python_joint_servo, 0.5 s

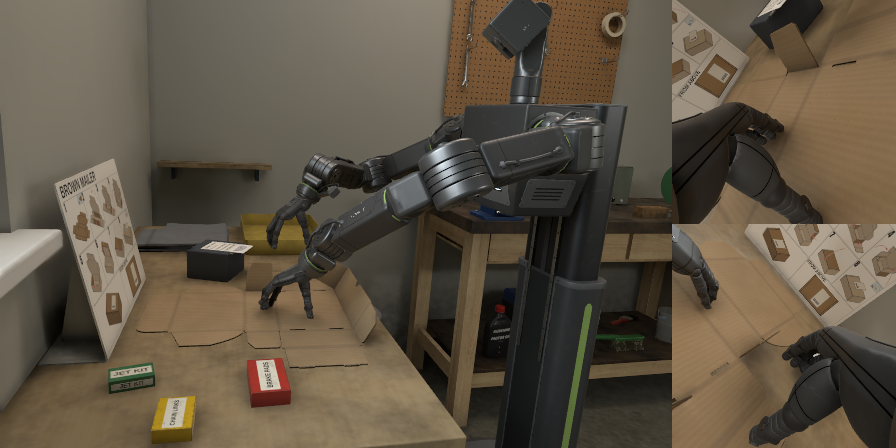R joints 50 45 -57 107 43 -71 41, 544 -163 908, -4 3 -100, 98 22 -4, 75, tips 12 -4 105, 17 83 105, 3 83 105, -11 83 102, -23 81 89. L joints 83 24 -119 84 47 -26 57, 571 31 813, 4 -3 -100, -79 61 -5, 81, tips 13 11 103, 18 -89 104, 3 -90 105, -11 -90 102, -24 -88 86. Torso joints 732. Base. Camera 716 1017 1221, -23 -95 -21, -97 22 5
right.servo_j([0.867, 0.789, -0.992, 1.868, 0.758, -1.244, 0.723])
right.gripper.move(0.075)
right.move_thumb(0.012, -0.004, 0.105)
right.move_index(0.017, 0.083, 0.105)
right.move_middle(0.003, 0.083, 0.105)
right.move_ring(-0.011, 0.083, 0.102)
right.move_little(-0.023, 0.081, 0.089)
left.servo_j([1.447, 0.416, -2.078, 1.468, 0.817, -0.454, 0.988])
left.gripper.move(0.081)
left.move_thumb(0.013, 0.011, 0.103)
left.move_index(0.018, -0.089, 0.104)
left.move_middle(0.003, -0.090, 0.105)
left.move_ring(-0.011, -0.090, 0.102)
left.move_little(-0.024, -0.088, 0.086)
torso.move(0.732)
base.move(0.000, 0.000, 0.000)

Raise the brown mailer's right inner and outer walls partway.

right.servo_j([0.629, 1.111, -0.992, 2.034, 0.668, -1.114, 0.758])
right.move_middle(0.003, 0.082, 0.105)
right.move_little(-0.023, 0.083, 0.089)
left.servo_j([1.398, 0.425, -2.044, 1.452, 0.730, -0.443, 1.026])
left.gripper.move(0.073)
left.move_thumb(0.019, -0.006, 0.106)
base.move(0.000, 0.000, 0.001)
